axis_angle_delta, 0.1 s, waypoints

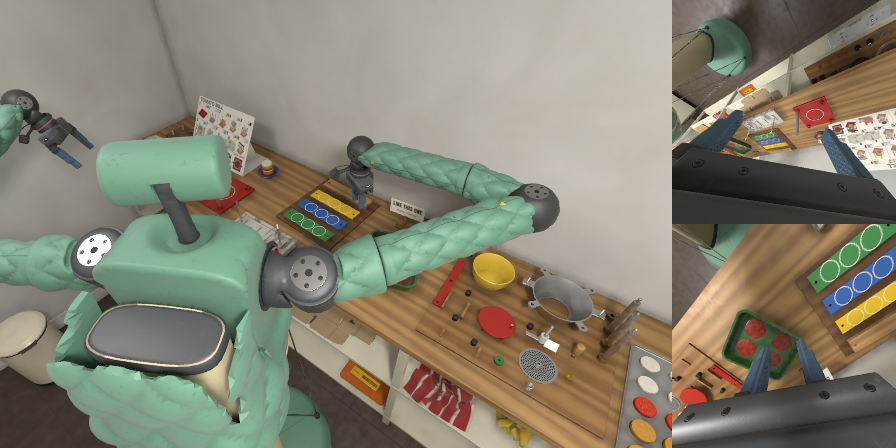R 554 -307 282, 0 1 -100, 85 53 0, 36. L 519 640 424, 12 -41 -90, 96 29 0, 110. Base. Camera -393 -363 1098, 71 10 -70, 13 -99 -1

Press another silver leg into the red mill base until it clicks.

right position: -2.2 -7.8 -0.1; rotation: -0.63 -0.08 0.78 0.5
left position: 0.1 0.0 0.0; rotation: 0.94 0.34 -0.01 0.2
base: 0.0 0.0 0.0
